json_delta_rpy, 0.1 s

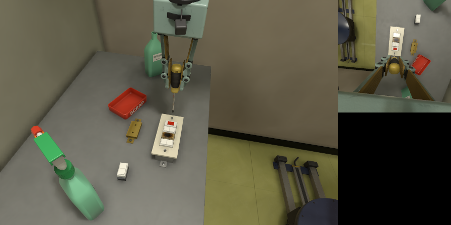R 947 -179 243, -1 0 -100, 100 -3 -1, 31. Base. Camera 903 312 631, 8 -67 -74, -98 -17 5

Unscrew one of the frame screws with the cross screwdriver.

{"arm": {"position": {"x": 0.7, "y": 0.1, "z": 0.2}, "rotation": {"roll": 0.0, "pitch": 0.1, "yaw": -8.2}, "grip": 0.00}}
